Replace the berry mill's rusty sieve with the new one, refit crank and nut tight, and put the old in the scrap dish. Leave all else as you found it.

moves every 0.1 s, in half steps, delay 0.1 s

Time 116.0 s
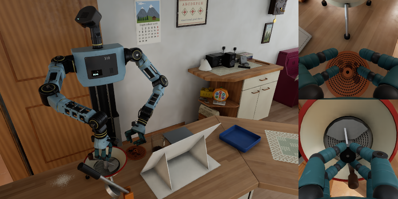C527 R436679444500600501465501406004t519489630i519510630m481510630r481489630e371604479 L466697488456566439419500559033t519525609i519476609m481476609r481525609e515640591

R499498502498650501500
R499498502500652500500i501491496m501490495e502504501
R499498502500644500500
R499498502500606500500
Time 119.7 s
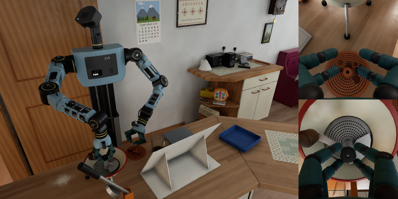C527 R436679444500600500587500550021t519481631i519518631m481518631r481482631e371603478 L466697488456566439419500559033t519525609i519476609m481476609r481525609e515640591

R499498502500360500500
R499498502499360498500e504494499
R499498502499358498500i500498500m500498500r500502500
R499498502498358499500t500504499i500493498m500493498r500507498
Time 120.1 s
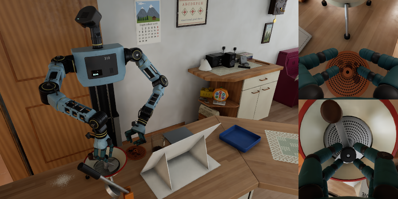C527 R436678444500600501527499596021t519481631i519518631m481518631r481482631e371602478 L466697488456566439419500559033t519525609i519476609m481476609r481525609e515640591

R499500502498358501500t500504500i500496500m500496500r500504500
R499500502498360501500t500503501i500496501m500496501r500504501
R499500502500384500500t500503501i500502501m500498501r500502501e506496500
R499500502500426500500t500504501m500497501r500503501
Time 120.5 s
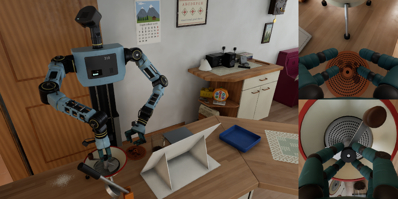C527 R437678444500600500452500588013t519485631i519514631m481513631r481486631e371602478 L466697488456566439419500559033t519525609i519476609m481476609r481525609e515640591

R496498501500466500500t500503500i500499500m500499500r500501500
R496498501500492500500t500502499i500493498m500495498r500505498
R496498501500526500500t500504497i500489496m500491496r500508496
R496498501500572500500t500503498i500492497m500494497r500506497
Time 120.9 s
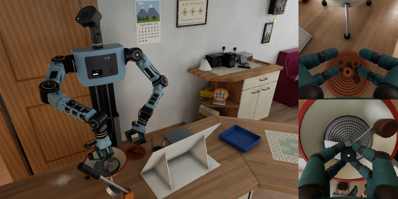C527 R437679444500600500434500575010t519487631i519513631m481511631r481489631e371601478 L466697488456566439419500559033t519525609i519476609m481476609r481525609e515640591

R498498501500612500500t500504498m500493497r500505498
R498498501500638500500i500494498m500492497r500505498e501502502
R498498501500648500500t500505498i500493497m500491496r500506497
R496498501500652500500t500506498i500491497m500489496r500507497
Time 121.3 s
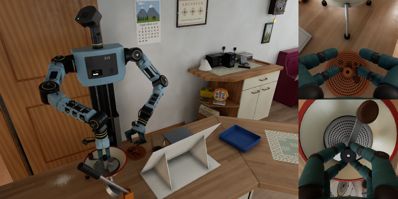C527 R437679444500600500486500599008t519488630i519512630m481511630r481491630e371602478 L466697488456566439419500559033t519525609i519476609m481476609r481525609e515640591

R496498501500652500500m500489495r500508496
R497498503500652500500r500508497e502502499
R497498503500650500500
R499496502500650500500r500507497
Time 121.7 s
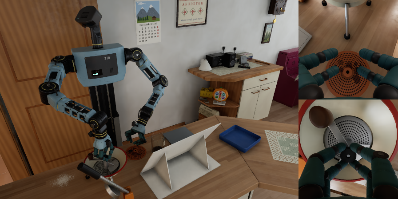C527 R436679444500600500564500577006t519488630i519511630m481509630r481492629e371602478 L466697488456566439419500559033t519525609i519476609m481476609r481525609e515640591

R499496502500652500500t499506497m500492496
R499498502500652500500e506500500
R499498502500652500500
R499498502500652500500
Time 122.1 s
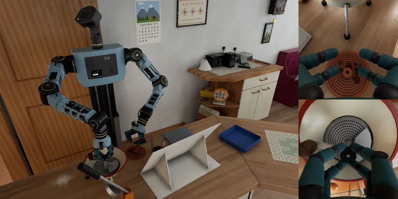C527 R436679444500600500600500504006t519488630i519510630m481508629r481492629e371603478 L466697488456567439419500559033t519525609i519476609m481476609r481525609e515640591

R499496502500652500500
R499496502500650500500
R499498502500650500500e502502501
R499498502500650500500
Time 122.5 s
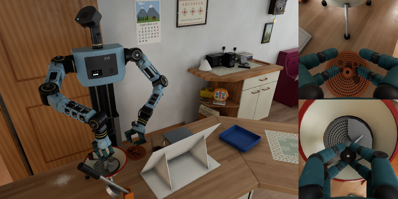C527 R436679444500600500571500429006t519488630i519510630m481508629r481492629e371603478 L466697488456567439419500559033t519525609i519476609m481476609r481525609e515640591

R501496502500652500500
R501496502500652500500
R501496502500652500500e502504501
R501496502500652500500
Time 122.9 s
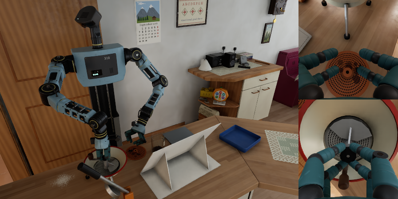C527 R436679444500600501495501400006t519488630i519510630m481508629r481492629e371604479 L466697488456567439419500559033t519525609i519476609m481476609r481525609e515640591

R501498502498652501500
R501498502498652501500
R500498500498650501500e502502501
R500496500500650500500
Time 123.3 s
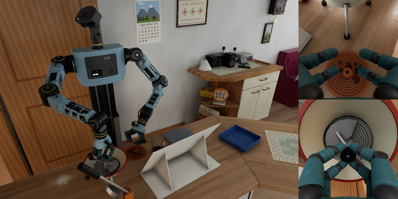C527 R436679444500600500423500436006t519488630i519510630m481508629r481492629e371605479 L466697488456566439419500559033t519525609i519476609m481476609r481525609e515640591

R500496500500626500500
R500496500500584500500
hold
hold
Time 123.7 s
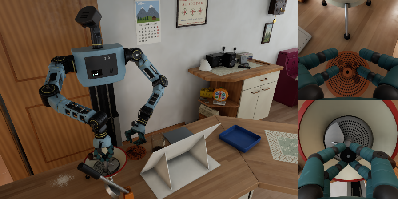C527 R436679444500600500400500495006t519488630i519510630m481509629r481492629e371606479 L466697488456566439419500559033t519525609i519476609m481476609r481525609e515640591

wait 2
Rt500505498i500494497m500494498r500505498
Rt500502499i500498499m500498499r500502499
R498496501500492500500t500499500i500501500m500501500r500499500
R498498501500456500500t500497500i500503500m500503500r500497500
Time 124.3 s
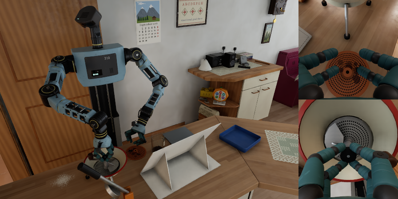C527 R436679444500600500400500499007t519488630i519511630m481509630r481492629e371606479 L466697488456566439419500559033t519525609i519476609m481476609r481525609e515640591

R498498501499414498500t500496500i500504500m500503500r500496500
R498498499499380498500m500503500e503492497
R498498499499364498500t500499500m500503500
R498498499498358501500t500501500
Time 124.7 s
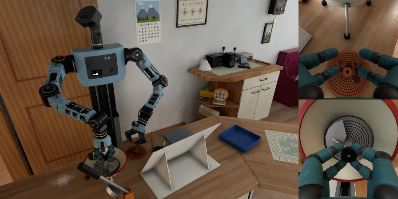C527 R437679444500600500406500465014t519484630i519514630m481511630r481489629e370606479 L466697488456566439419500559033t519525609i519476609m481476609r481525609e515640591

R498498501500356500500m500502500
R498498501500356500500m500502500e504492499
R498498501500356500500
R499498502500356500500
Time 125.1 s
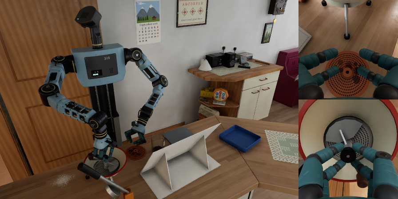C527 R436679444500600500457500410014t519485630i519515630m481513630r481487629e371605479 L466697488456567439419500559033t519525609i519476609m481476609r481525609e515640591

R499498502500356500500
R499498502500358500500m500499500e504496501
R499500502499358498500
R499500502499358498500
